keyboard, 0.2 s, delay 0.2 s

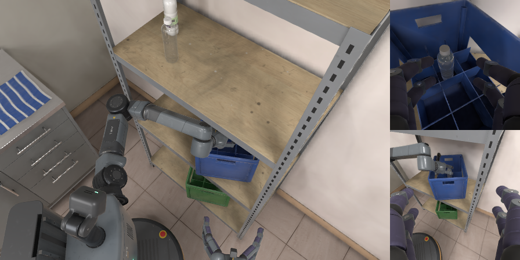R 104 969 200, 18 46 87, 98 1 -20, 151, tips 22 -87 176, 22 87 176, -22 87 176, -22 -87 176. L 137 1220 729, 49 59 64, 80 -2 -60, 78, tips 22 49 176, 22 -49 176, -22 -48 176, -22 48 176. Camera 2132, -1 86 52, 100 2 0

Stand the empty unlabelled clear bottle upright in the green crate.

L> a16 r22 s23 x1
